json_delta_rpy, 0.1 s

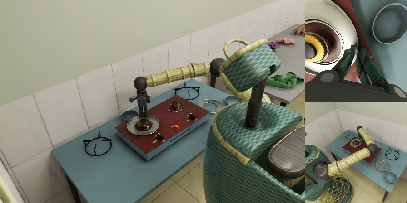R 800 -6 102, 0 0 -100, 78 -62 0, 14. Base. Camera -328 695 1080, 68 -47 -56, -60 -80 -6

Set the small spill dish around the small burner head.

{"arm": {"position": {"x": 0.2, "y": -0.2, "z": 3.8}}}
